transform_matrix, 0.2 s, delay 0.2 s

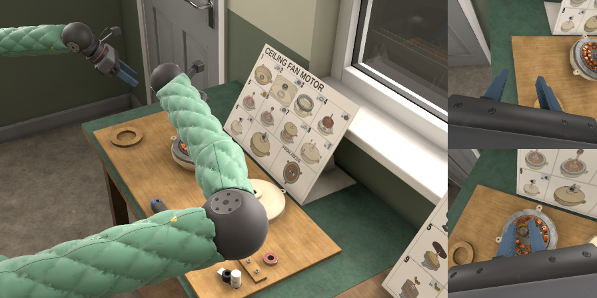R 799 141 173, 55 34 -76, 54 -84 1, 22. L 720 437 157, 66 -21 -72, -30 -96 0, 50. Base. Camera 259 -941 936, 40 70 -60, 87 -50 0
right matrix: 0.641 0.539 0.547 0.799 0.415 -0.843 0.343 0.141 0.645 0.007 -0.764 0.173; gripper: 0.022
left matrix: 0.690 -0.297 0.660 0.720 -0.212 -0.955 -0.208 0.437 0.692 0.004 -0.722 0.157; gripper: 0.050
base: 0.000 0.000 0.000

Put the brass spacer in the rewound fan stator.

right matrix: 0.638 0.546 0.543 0.799 0.421 -0.838 0.347 0.140 0.644 0.007 -0.765 0.169; gripper: 0.000
left matrix: 0.690 -0.297 0.661 0.720 -0.212 -0.955 -0.208 0.436 0.692 0.003 -0.721 0.158
